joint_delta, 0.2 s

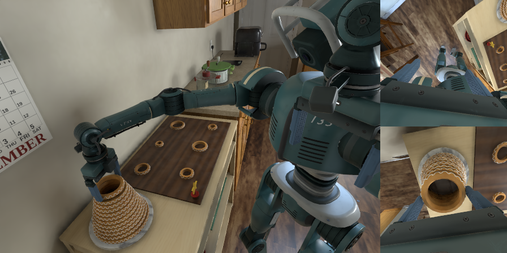R joints 87 27 -84 46 -95 92 60, 624 -276 192, -1 0 -100, -66 -75 0, 101. L joints 152 45 -99 119 -34 100 -104, 245 154 470, 0 0 -100, 0 -100 0, 110. Torso joints 491. Base. Camera 552 310 715, -33 -78 -53, -90 43 -7

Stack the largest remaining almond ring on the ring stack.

R495500499500499494498497
